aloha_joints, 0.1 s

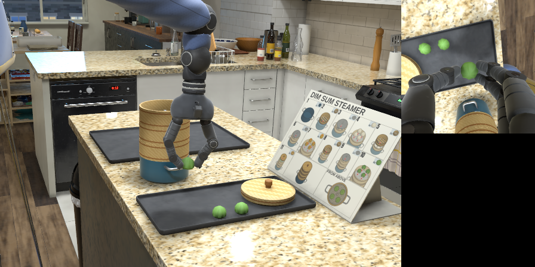R joints 101 60 -119 99 -75 0 -48, 700 -526 145, -6 -9 -99, -100 5 6, 28, tips 0 -26 176, 15 25 178, -15 25 178. Torso joints 924. Base. Camera 501 -1705 583, 18 94 -29, 98 -18 3
[1.757, 1.041, -2.080, 1.735, -1.317, -0.002, -0.846, 0.18, 0.000, -0.026, 0.176, 0.015, 0.025, 0.178, -0.015, 0.025, 0.178, 0.924, 0.000, 0.000, 0.000]

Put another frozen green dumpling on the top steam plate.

[1.857, 0.950, -2.161, 1.789, -1.370, 0.069, -0.622, 0.09, 0.000, -0.023, 0.176, 0.015, 0.023, 0.178, -0.015, 0.023, 0.178, 0.925, 0.000, 0.000, 0.000]
